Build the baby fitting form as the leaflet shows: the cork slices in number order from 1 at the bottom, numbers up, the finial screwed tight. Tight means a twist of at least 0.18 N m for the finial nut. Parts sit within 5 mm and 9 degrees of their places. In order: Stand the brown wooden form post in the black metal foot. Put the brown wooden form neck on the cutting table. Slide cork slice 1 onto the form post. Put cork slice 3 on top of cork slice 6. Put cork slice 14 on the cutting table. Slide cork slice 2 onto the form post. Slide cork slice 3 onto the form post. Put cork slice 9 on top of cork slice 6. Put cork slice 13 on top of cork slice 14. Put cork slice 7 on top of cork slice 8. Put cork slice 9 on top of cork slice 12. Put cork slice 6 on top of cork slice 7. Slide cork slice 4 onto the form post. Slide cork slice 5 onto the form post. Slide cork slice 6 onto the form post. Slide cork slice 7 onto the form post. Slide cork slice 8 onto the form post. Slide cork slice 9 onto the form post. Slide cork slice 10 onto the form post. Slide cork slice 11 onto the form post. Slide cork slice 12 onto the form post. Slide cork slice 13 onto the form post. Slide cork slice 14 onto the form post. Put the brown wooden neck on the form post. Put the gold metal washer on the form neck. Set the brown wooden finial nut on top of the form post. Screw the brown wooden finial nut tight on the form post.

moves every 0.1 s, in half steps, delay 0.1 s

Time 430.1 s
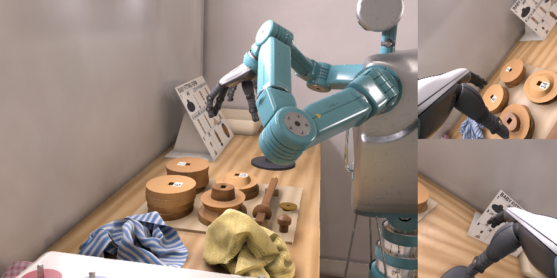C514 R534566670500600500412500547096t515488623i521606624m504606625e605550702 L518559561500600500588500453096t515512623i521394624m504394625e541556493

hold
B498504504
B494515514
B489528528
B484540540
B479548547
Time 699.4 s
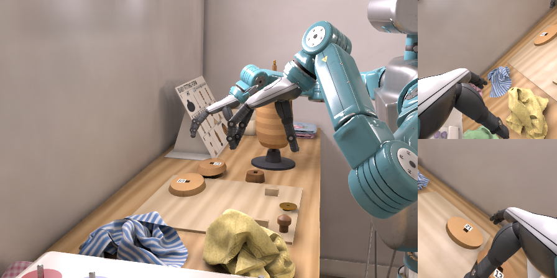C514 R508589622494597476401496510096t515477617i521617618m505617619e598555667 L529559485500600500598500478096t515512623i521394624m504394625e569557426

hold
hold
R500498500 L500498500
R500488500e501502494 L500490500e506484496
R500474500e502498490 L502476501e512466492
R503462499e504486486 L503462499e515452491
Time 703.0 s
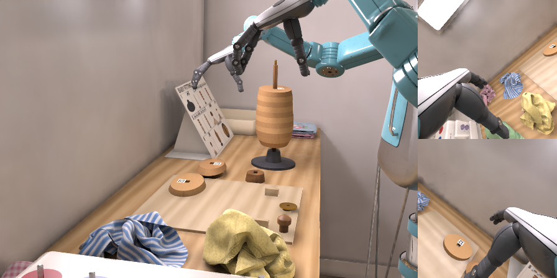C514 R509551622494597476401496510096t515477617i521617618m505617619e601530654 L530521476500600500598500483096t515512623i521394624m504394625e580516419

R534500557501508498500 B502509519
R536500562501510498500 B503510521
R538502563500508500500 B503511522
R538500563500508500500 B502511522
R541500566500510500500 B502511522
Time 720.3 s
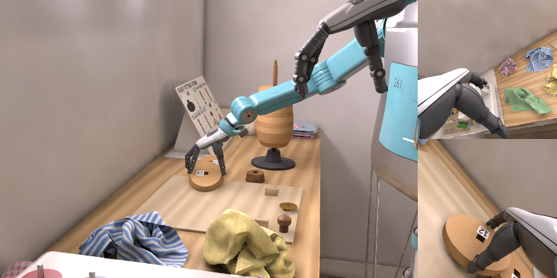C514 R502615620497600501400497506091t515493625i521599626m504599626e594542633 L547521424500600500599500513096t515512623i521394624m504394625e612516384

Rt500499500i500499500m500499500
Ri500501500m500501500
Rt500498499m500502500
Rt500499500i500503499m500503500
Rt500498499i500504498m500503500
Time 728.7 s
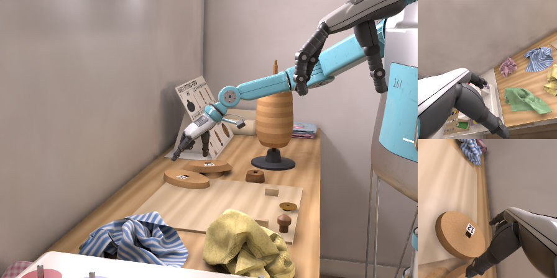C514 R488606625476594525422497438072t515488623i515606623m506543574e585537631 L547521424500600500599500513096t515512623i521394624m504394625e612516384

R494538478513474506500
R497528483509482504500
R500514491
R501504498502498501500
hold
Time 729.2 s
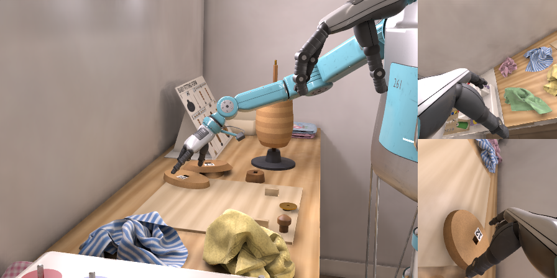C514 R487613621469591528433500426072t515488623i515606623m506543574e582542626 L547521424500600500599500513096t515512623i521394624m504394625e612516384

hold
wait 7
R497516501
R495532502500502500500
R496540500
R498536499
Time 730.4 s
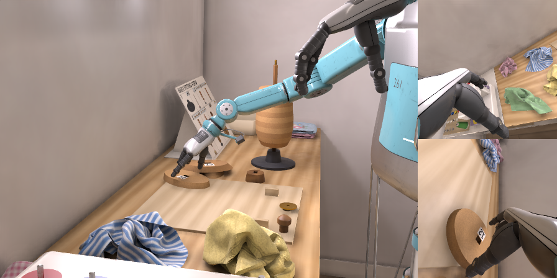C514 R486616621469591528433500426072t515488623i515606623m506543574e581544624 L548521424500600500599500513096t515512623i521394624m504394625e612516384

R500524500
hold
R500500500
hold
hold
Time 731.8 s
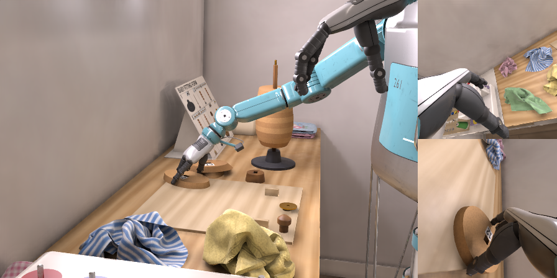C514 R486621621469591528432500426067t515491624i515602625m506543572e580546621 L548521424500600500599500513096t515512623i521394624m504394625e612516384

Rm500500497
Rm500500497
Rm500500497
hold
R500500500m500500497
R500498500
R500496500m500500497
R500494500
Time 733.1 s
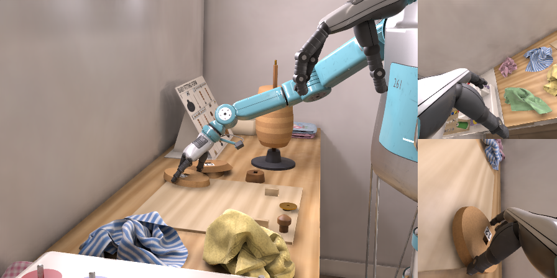C514 R486619621469591528432500426066t515492624i515601625m506544563e580545622 L547521424500600500599500513096t515512623i521394624m504394625e612516384

hold
R501500498500502500500
R510500487500512500500
R520500474501522498500
R527500464500528500500
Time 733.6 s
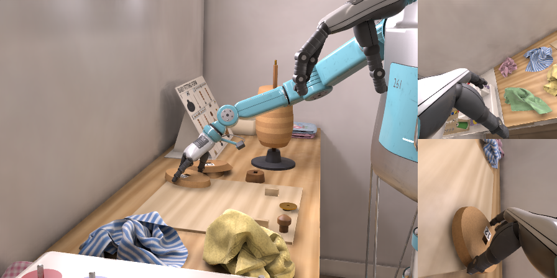C514 R488619620471591530428500430065t515493624i515600625m506544563e581545623 L547521424500600500599500513096t515512623i521394624m504394625e612516384

R530502461497530501500t502518502i500483502m500501500
R532506462498532499500t504513502i500486502
R534510467498536499500t504504501i501494501m500500501
R533510469498538499500t504504500i502496500
R534510473499538497500t504501500i502497500
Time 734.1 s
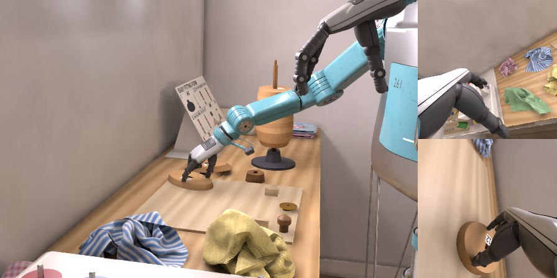C514 R495617611479591537411499454046t511506626i514589627m506545563e590549626 L548521424500600500599500513096t515512623i521394624m504394625e612516384

R535510476499538497500t504496500i502502500m500500502
R536510479499536497500i501501500m500499503
R534508482501536498500t501496500m500499503
R533506484502536496500m500499503
R494500504500494500500t500501500i501494501m500500502
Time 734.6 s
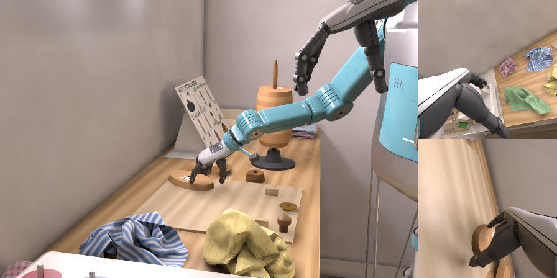C514 R503618605492591541401498485052t515502626i514595626m506544567e596559619 L548521423500600500599500513096t515512623i521394624m504394625e612516384

Rt500502500i501493501m500500501
R491502509t500504500i501495501m500501499
Rt500504500i500495500
Rt500505500i501494500m500500498
Rt500505500i501493500m500500498
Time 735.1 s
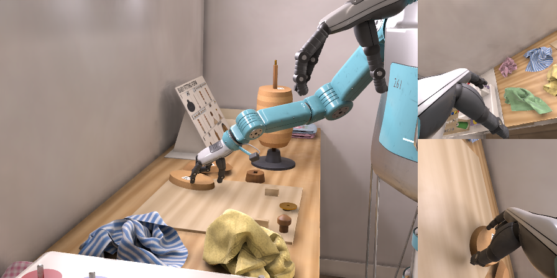C514 R502617605489591540402497479045t515506626i515588627m506544567e596558619 L548521423500600500599500513096t515512623i521394624m504394625e612516384

Rt500506500i501492500m500500498
R501502503t500506500i501490500m500501498
R497484512501496498500t500501500i500495500m501500500
R490460526502490496500t500488500i500509500m500499505
R477452547501478494500t500477498i500522498m500500506
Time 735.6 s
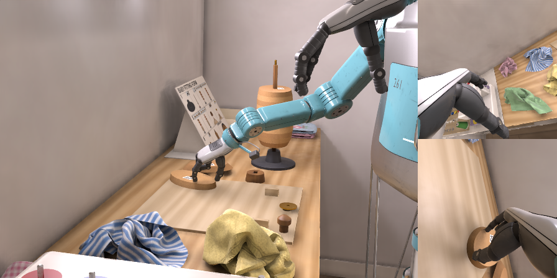C514 R501615607488591541403498477035t515512626i515581627m507544565e596557620 L547521423500600500599500513096t515512623i521394624m504394625e612516384

R468466562501468492500t500477497m500500506
R465478565501464494500i500514497m500500506
R469488556498462495500
R475500537495462496500
R479512517495462498500
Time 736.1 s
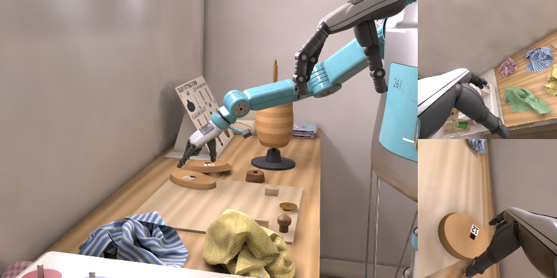C514 R493608621482591536414503449072t515488623i515606624m506544574e590543630 L547521424500600500599500513096t515512623i521394624m504394625e612516384

R486522496493466501500
R494528480492472503500
R501522478494482504500
R500508489
R501502498
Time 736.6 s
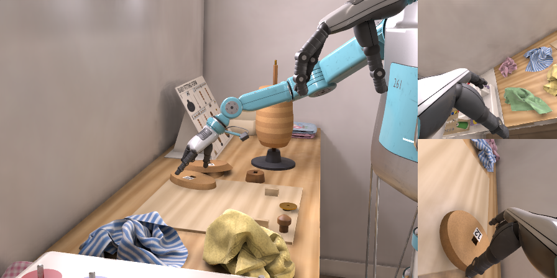C514 R490613619473593526429499430072t515487623i515606624m506544575e585543628 L547521424500600500599500513096t515512623i521394624m504394625e612516384

hold
hold
R502512501498498499500
R505528502498494499500
R505538502
R504540502
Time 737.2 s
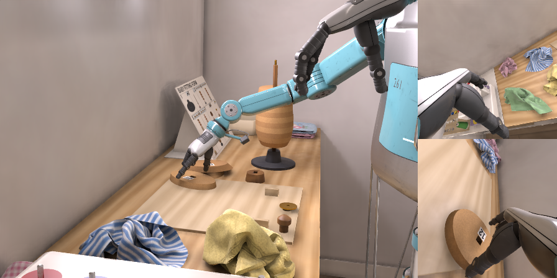C514 R491617619472593524431498428072t515487623i515606624m506544575e585544626 L547521424500600500599500513096t515512623i521394624m504394625e612516384

R502528501
R500512500
hold
hold
Rt500509501
Rt500510501
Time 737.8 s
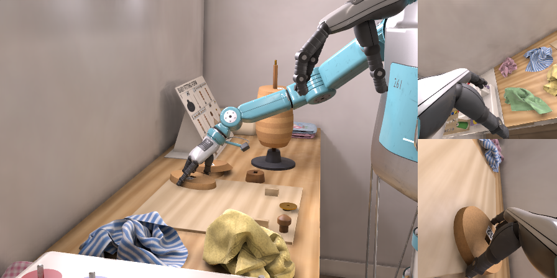C514 R491622619472593524431498428073t515487623i515606623m506544575e584547623 L547521424500600500599500513096t515512623i521394624m504394625e612516384

Rt500507502i500499501
Rt500508503i500491503m500500499
Ri500489503m500500497
Rt500511502i500487504
Rt501512501i501489503m500500497
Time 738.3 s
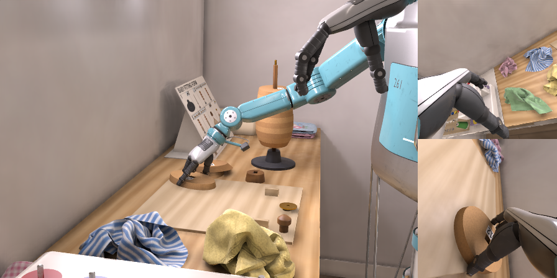C514 R491622619472593524431498428068t515491624i515605624m506544573e584547623 L548521423500600500599500513096t515512623i521394624m504394625e612516384

R500504500500498500500t501513501m500500497
Rm500500497
Ri500492502
R503506503
hold
hold
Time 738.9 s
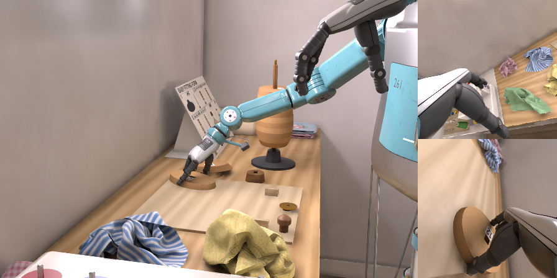C514 R491621619472593524431498427067t515491623i515604624m506544569e584547623 L548521423500600500599500513096t515512623i521394624m504394625e612516384

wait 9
R502504501
R502504501501502498500
R510504493501510498500
R518504484501520498500
R527506473501528498500
R530504467500532500500e539520506
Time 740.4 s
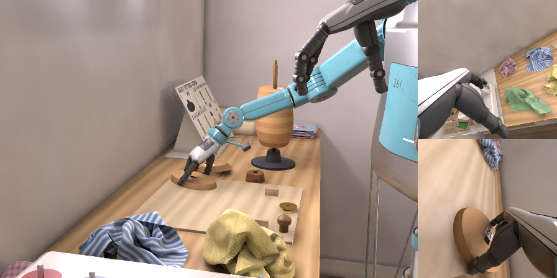C514 R493621618474593527426499432067t514492623i514604624m506544569e586546626 L547521424500600500599500513096t515512623i521394624m504394625e612516384

R532504466500536500500
R533504471500538500500
R531504474500540500500
R531504479500540500500
R530504481500540500500
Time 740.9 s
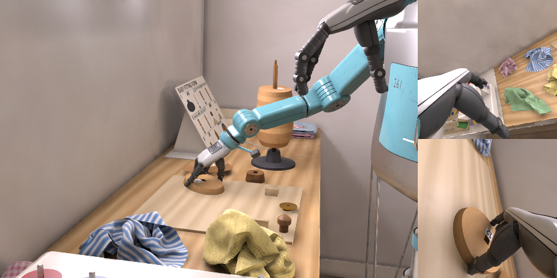C514 R501621611484593533409499459067t514492623i514604624m506544569e596554624 L548521424500600500599500513096t515512623i521394624m504394625e612516384

R532504481500538500500
R531504483500538500500
R528504486503536499500
R522504490503530499500
R518504493500522500500t503511502
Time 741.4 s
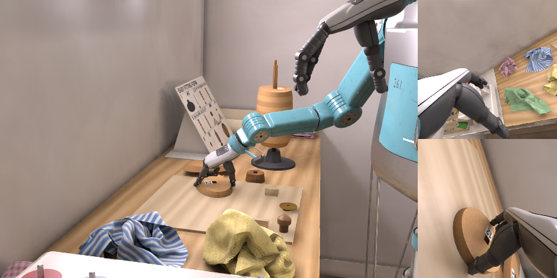C514 R509621606496593537400499492066t513492623i515604624m506544569e602564615 L548521424500600500599500513096t515512623i521394624m504394625e612516384

R512504497500512500500
hold
hold
R503504499
R500500500
hold
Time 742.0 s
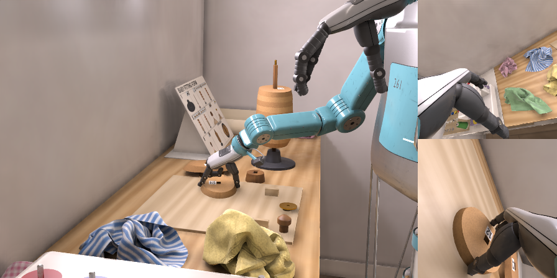C514 R511621606499593537400498502067t514492623i515603624m506544569e604566612 L547521424500600500599500513096t515512623i521394624m504394625e612516384

hold
hold
R500500500
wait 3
Rt502512502i500494502
R500502500t501506501i500497501
R503504499t500499500i500501500
Ri500501500
Rt500498500i500501500
Rt500498500i500502499
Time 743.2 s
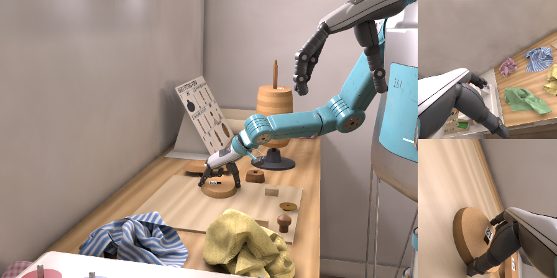C514 R511621605500593537400499502069t514490623i515604624m506544569e604566612 L547521424500600500599500513096t515512623i521394624m504394625e612516384

Rt500497499
Ri500502499
hold
Ri500504499
hold
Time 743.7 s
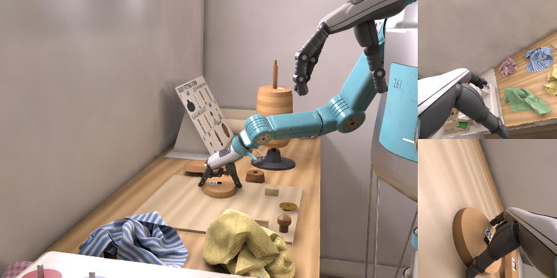C514 R511621605499593537400498502073t514486622i515604624m506544569e604566612 L547521424500600500599500513096t515512623i521394624m504394625e612516384

R500500500t501500500i501504498
Ri501500500m500500502
Rt501501501m500500504
Rm500500504
Rm500500503
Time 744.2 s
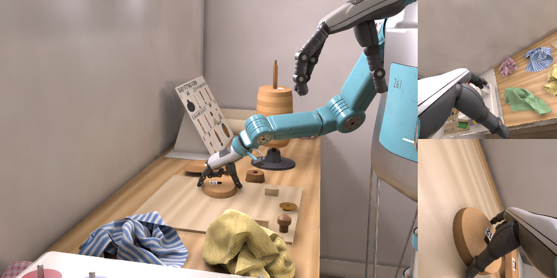C514 R511621605500593537400499502074t515486622i515607623m506544571e604566612 L547521424500600500599500513096t515512623i521394624m504394625e612516384

hold
Ri500499500
Rm500500501
Rt500501500
R500498500496500500500
R500494504487500499500
R499488506477500498500
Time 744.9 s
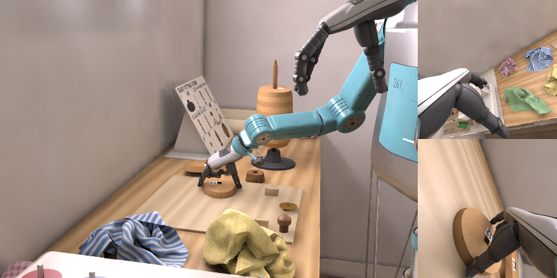C514 R511621605499593536400499502072t515487623i516605623m506544574e604566612 L547521424500600500599500513096t515512623i521394624m504394625e612516384

R499486506470500500500
R499486506468498499500
R499484508468498499500
R499484508467500501500
R500486509467500501500
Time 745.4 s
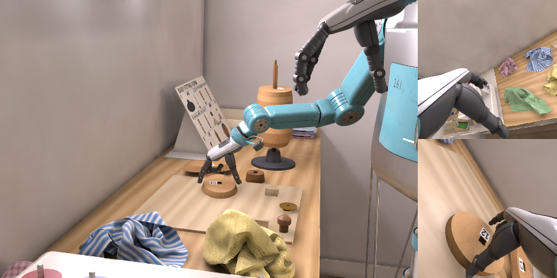C514 R511618606500599512400500501072t515488623i516605623m506544574e605561619 L547521424500600500599500513096t515512623i521394624m504394625e612516384

R500486509467498501500
R499484508467498501500
R499486508468498499500
R498488505472500499500
R498492504480500500500
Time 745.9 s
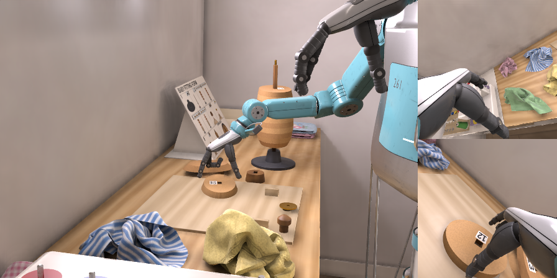C514 R511614607500598482400500500071t515488623i516605623m506544574e606556625 L547521424500600500599500513096t515512623i521394624m504394625e612516384

R499496502489500500500
hold
hold
hold
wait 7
R503518499
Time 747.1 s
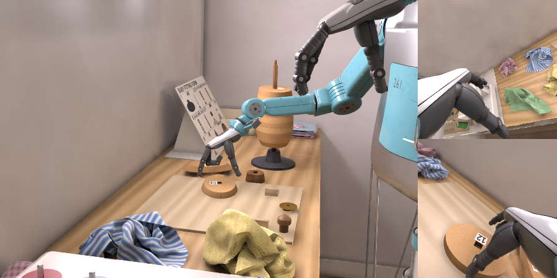C514 R511612607501596472400501500071t515488623i516605623m506544574e606555626 L547521424500600500599500513096t515512623i521394624m504394625e612516384

R505534498500498500500
R505540498
R501536498
R501524498
hold
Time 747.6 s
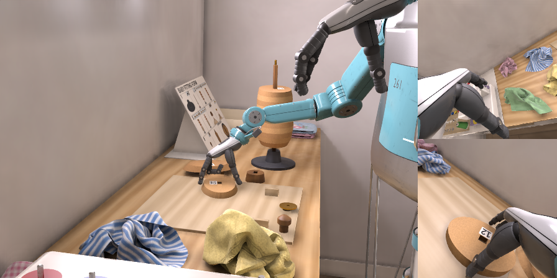C514 R512620607501596472400501499071t515488623i516605623m506544574e605557624 L547521424500600500599500513096t515512623i521394624m504394625e612516384

hold
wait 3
Rt500504501i500496501
Rt500509502i500488502
Rt500514502
Rt500510503i500487503
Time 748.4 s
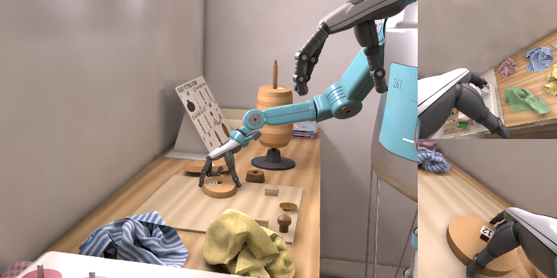C514 R512621607501596472400501499069t515489623i516603624m506544574e605558623 L547521424500600500599500513096t515512623i521394624m504394625e612516384

Rt500521505i500477504m500500497
Ri500477504
Rt500519504i500478503m500500497
Ri500479503m500500497
Rm500500497
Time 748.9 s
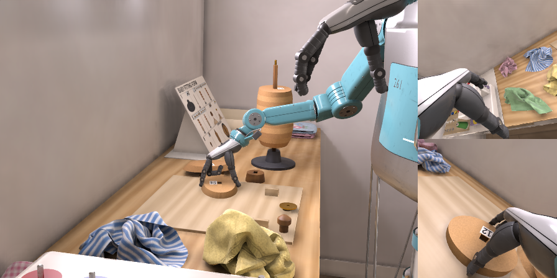C514 R512621607501596472400500499066t515491624i515601625m506544571e605558623 L548521424500600500599500513096t515512623i521394624m504394625e612516384

Rt500520504i501478503m500500497
hold
Rt500523504i501476503m500500498
hold
Rt500525504i500474503m500501498
hold
Rt500527504i500472502m500501498
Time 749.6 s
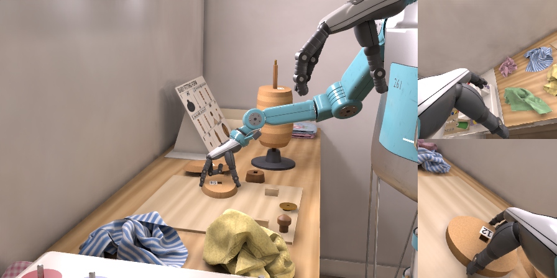C514 R512621607500596472400500499066t515492624i515601625m506544566e605558623 L548521424500600500599500513096t515512623i521394624m504394625e612516384

Rt500528503i501470502
hold
Rt500530504i501469502m500500499
R502502501t500532503i501468501m500500499
R502496501t500533503i501467501
R502476501
R501448503
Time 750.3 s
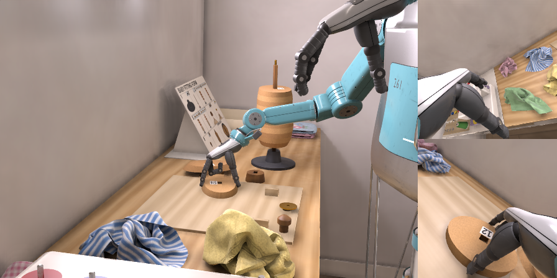C514 R512620607501596472400501499066t515492624i515600625m506545564e605558624 L547521424500600500599500513096t515512623i521394624m504394625e612516384

R510426517
R520416533t500489497i499509498m500500502
R530410546500498500500t500487497i499516499m500499508
R498512495500500500500m500500508
hold
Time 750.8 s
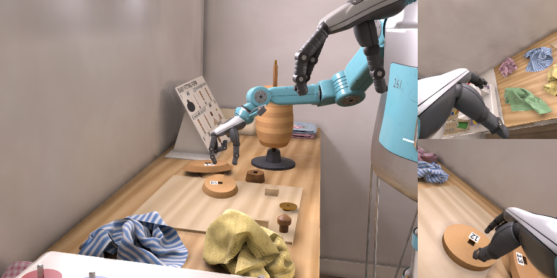C514 R516601613501596473400500499036t515511626i515580626m506544566e611548633 L547521424500600500599500513096t515512623i521394624m504394625e612516384

Rm500500504
hold
hold
R495502487t500499500i500502500
R488502477t500493500i500508500
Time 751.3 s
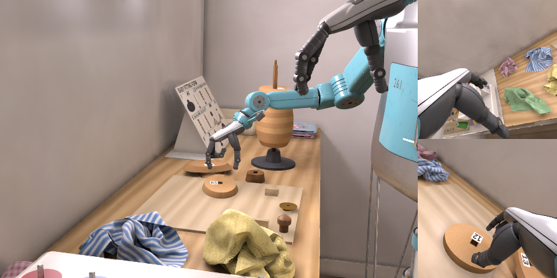C514 R514607610501596473400500500042t515508624i515585625m506544574e609552630 L548521424500600500599500513096t515512623i521394624m504394625e612516384

R490500483499500502500t500488500i500513500
Rt500486500i500512500
Rt500486499i500510499
Rt500491498i500508498
R500500500
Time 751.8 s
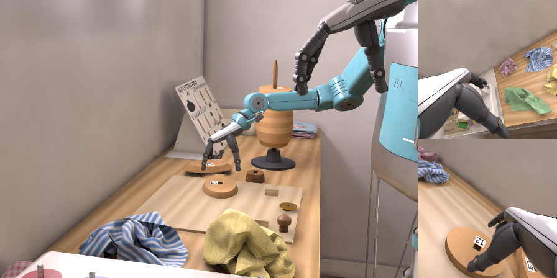C514 R512608607500596472400500500064t515493624i515600625m506544574e608553629 L548521424500600500599500513096t515512623i521394624m504394625e612516384

hold
hold
Rt500499500
hold
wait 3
R500528500
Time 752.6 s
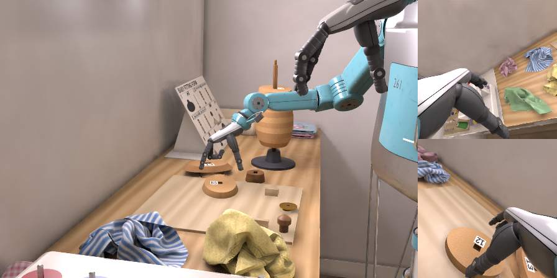C514 R512608607500596472400500499072t515488623i515605623m506544574e608553629 L547521424500600500599500513096t515512623i521394624m504394625e612516384

R500554500
R500566500
R500558500
R501536498
R500514500
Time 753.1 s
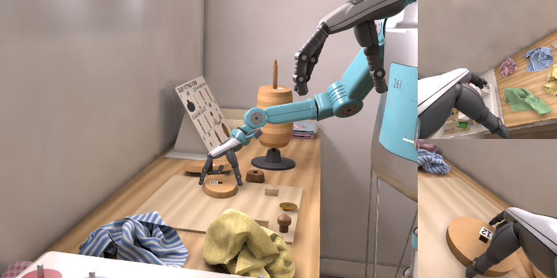C514 R512621607500596472400500499072t515488623i515605623m506544574e606557625 L547521424500600500599500513096t515512623i521394624m504394625e612516384

hold
R500500500
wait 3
Rt500510502i500488502
hold
Rt500506502i500494502
Rt500514503i500486503m500500499
Rt501527504i501474504m500500497
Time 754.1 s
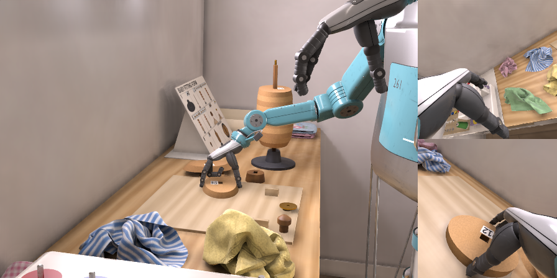C514 R512621607500596472400500500069t515489623i515602624m506544574e606558624 L547521424500600500599500513096t515512623i521394624m504394625e612516384

Rt501537503i502464502
Rm500500497
Rm500500497
Rm500500497
Rm500500497
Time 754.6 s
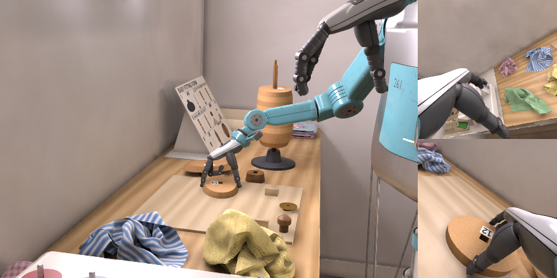C514 R512621607500596472400500500067t515491624i516601625m507544569e606557624 L548521424500600500599500513096t515512623i521394624m504394625e612516384

hold
R501502498m500500497
R500500500
R500496500
R500488500m500500497
R500480500
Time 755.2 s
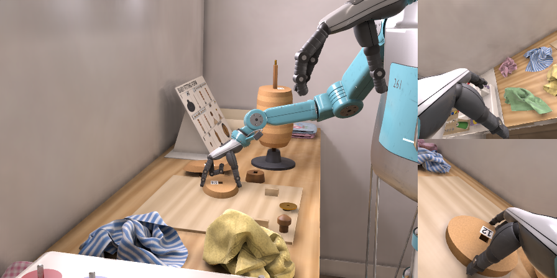C514 R512620607500596472400500500066t515491624i516601625m507544565e606557624 L547521424500600500599500513096t515512623i521394624m504394625e612516384

R500474500
R500468500
R500462500
R500458500
R499452502
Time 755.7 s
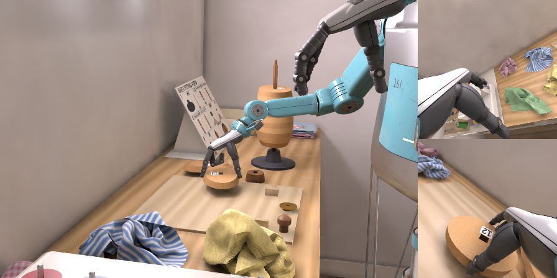C514 R512612607500596472400500500066t515491624i516601625m507544563e607555627 L547521424500600500599500513096t515512623i521394624m504394625e612516384

R501446503
R504440506
R507436510
R509432515
R513428521500498500500
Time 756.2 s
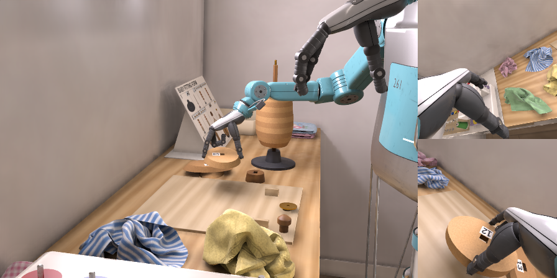C514 R513597608500596472400500500066t515491624i516600625m507544563e609549633 L547521424500600500599500513096t515512623i521394624m504394625e612516384

R518424528e516462529
R523422537e521462527
R528420545499498497500e526462525
R536422553
R539422559500496500500t502535502i500466501m500501500
